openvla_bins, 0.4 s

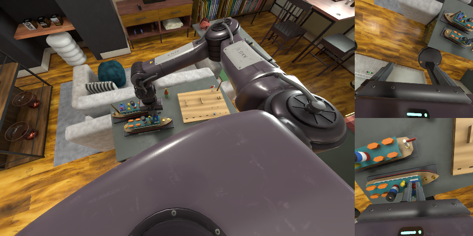R -131 -25 679, -1 43 90, 100 -8 5, 9. L -480 112 212, 0 43 90, 85 -47 22, 110. Base. Head -31 65. Camera 740, 0 -43 -90

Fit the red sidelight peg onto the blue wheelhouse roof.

128 129 129 128 128 128 0 128 128 128 128 128 128 255 128 128 128 128 128
